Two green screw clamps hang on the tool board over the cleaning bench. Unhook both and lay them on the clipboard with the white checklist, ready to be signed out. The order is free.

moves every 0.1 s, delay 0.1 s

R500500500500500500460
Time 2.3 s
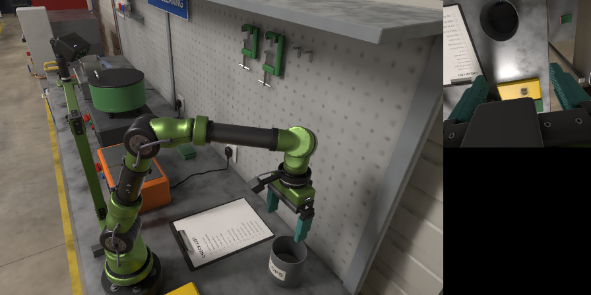C533 R538635376500600500548500412094e460578384

R499497505501500498460
R496493512502500496460
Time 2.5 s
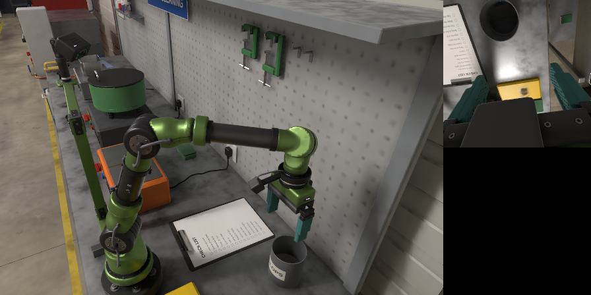C533 R538635376500600500547500412094e460578384

R493488522504500492500
R490483532507500489460
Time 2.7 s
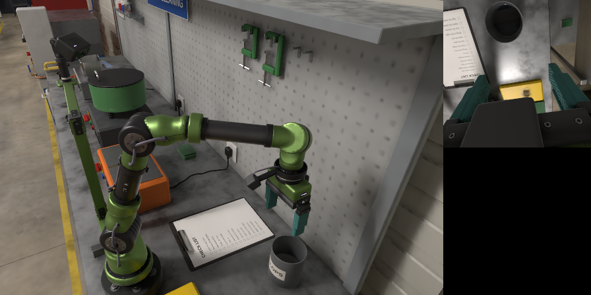C533 R537633379504600502547500412083e458577384

R489478538508500486470
R488476542508500485500
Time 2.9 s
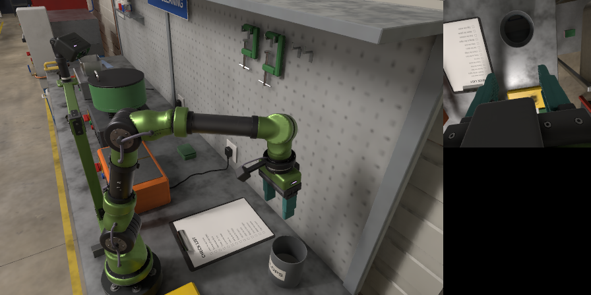C533 R534628387514599508547500412054e451575385

R487475544508500485500
R487474543509500485500
